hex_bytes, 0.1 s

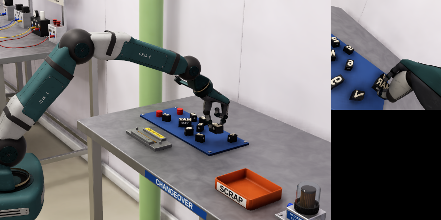R 176 661 1678, 1 100 -1, 91 0 42, 12, tips 15 29 124, 15 66 125, 7 45 64. Camera 736, 1 34 94, 100 -2 0

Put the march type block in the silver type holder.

89A7217F48098137CDFFF800800800800800800800800800
